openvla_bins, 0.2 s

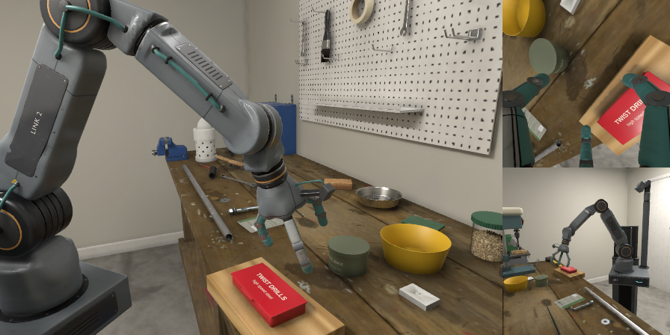R 92 144 635, 37 83 43, -76 53 -37, 120, tips 0 -68 146, 59 34 147, -58 34 147. Camera 421, -4 -97 -25

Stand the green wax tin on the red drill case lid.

156 119 149 136 131 115 215 128 128 128 128 128 128 128 128 128
